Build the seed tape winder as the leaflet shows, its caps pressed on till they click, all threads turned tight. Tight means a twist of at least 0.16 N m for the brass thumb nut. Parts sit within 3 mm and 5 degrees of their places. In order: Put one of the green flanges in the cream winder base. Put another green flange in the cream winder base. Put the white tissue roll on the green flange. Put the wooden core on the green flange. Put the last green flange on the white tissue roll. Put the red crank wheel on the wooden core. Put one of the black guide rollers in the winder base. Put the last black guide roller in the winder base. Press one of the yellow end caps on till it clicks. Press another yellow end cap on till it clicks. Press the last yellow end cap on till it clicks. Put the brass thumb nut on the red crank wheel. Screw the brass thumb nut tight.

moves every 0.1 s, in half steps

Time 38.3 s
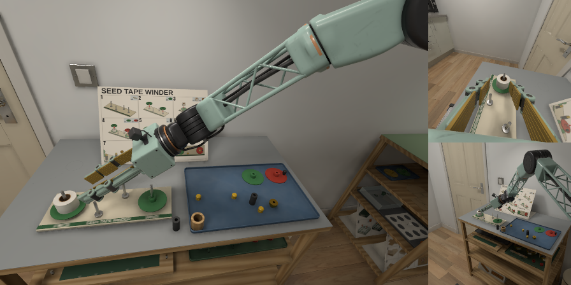C535 R431616348419554480475499597060e583492333

R602480485498498494500
R600482486
R602486485497498495500
R603492487
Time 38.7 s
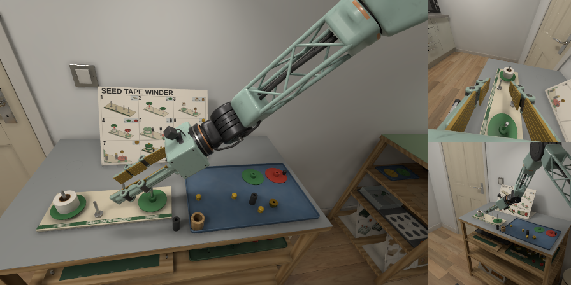C535 R453612345419555481476499597060e593476332

R604500489498498497500
R603508487
R602514485
R601518488498498497500
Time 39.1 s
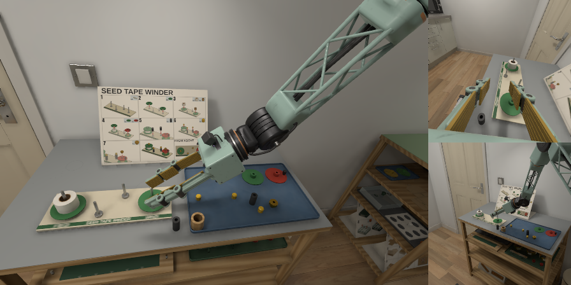C535 R476613343419555481477499597060e601466333

R601520488
R599522488498498497500
R595520490
R588520489498498497500
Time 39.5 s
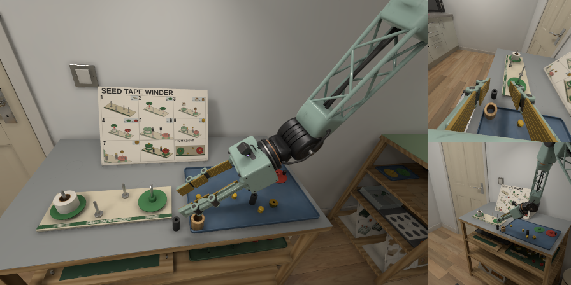C535 R497616341418555482478499598060e607461336

R564522493
R539520494499498498500
R517514497
R506504498
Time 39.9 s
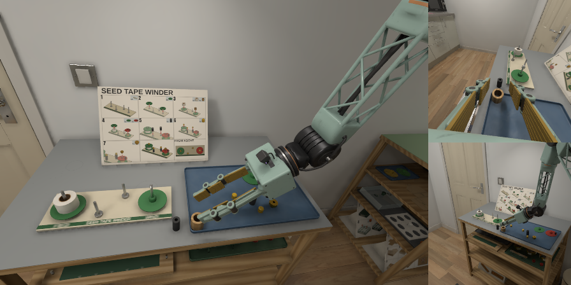C535 R507620340418555482478499598060e608461338

hold
hold
R489516497
R482534497
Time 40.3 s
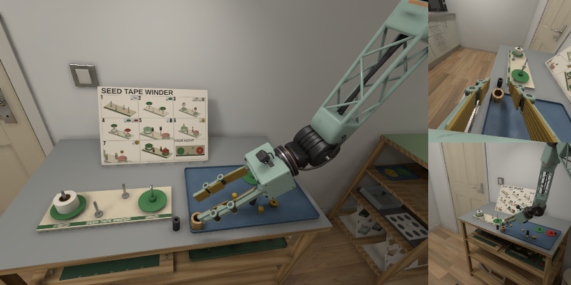C535 R507621340419556481477500597060e608462339

R481548496
R489544497498500501500
R494538499
R498528501
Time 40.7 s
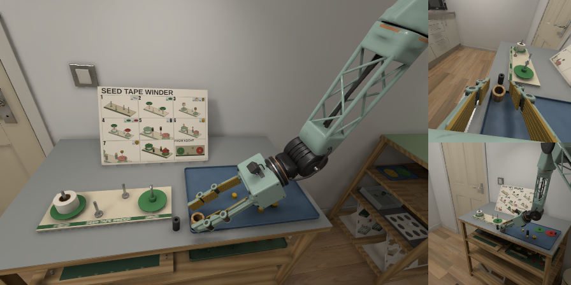C535 R504631340419555480477501597060e601470341

R502514499
hold
hold
R500500500502500499466
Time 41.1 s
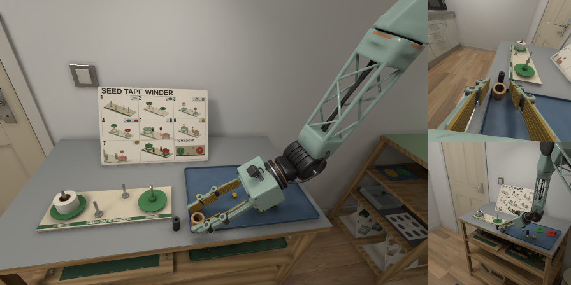C535 R504632339419555481477500597060e600472341

hold
hold
hold
hold
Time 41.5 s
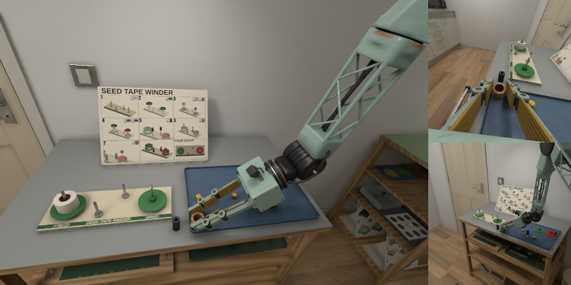C535 R504633340419556481477500597039e600472341

hold
hold
hold
R495480503
R485458507
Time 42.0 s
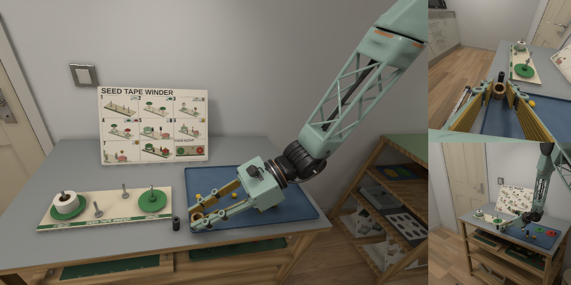C535 R503631340419555481477500597038e601471341

R467438516499502498500
R447430524
R437422531500502500500
R431424534501504502500
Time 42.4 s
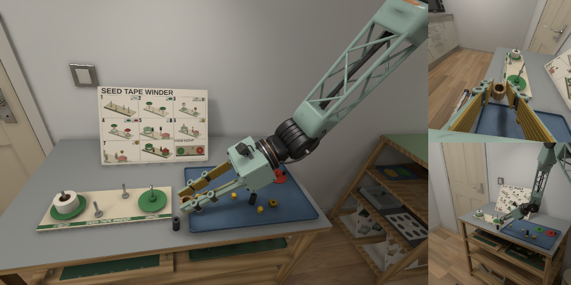C535 R493617344419556481478501597038e607462337

R422436537
R414454540501506502500
R412476541
R417494538502506503500
